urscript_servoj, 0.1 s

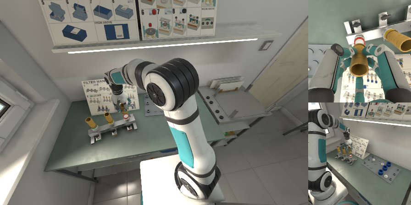R joints -33 24 97 0 59 -1, 520 299 219, 0 1 -100, 84 55 0, 31, tips 0 -23 147, 22 -7 146, 13 19 147, -14 19 146, -23 -8 147. Torso joints 713. Base. Camera 19 175 817, 65 -12 -75, -18 -98 0
servoj([-0.5713, 0.4197, 1.6938, 0.0073, 1.0237, -0.0114])
rq_move(205)
set_thumb([0.000, -0.023, 0.147])
set_index([0.022, -0.007, 0.146])
set_middle([0.013, 0.019, 0.147])
set_ring([-0.014, 0.019, 0.146])
set_little([-0.023, -0.008, 0.147])
set_torso([0.713])
set_base([0.000, 0.000, 0.0000])

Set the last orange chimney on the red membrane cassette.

servoj([-0.5739, 0.4423, 1.7004, 0.0032, 0.9984, -0.0067])
rq_move(229)
set_thumb([0.000, -0.017, 0.145])
set_index([0.015, -0.005, 0.143])
set_middle([0.006, 0.011, 0.142])
set_ring([-0.009, 0.013, 0.143])
set_little([-0.015, -0.005, 0.143])
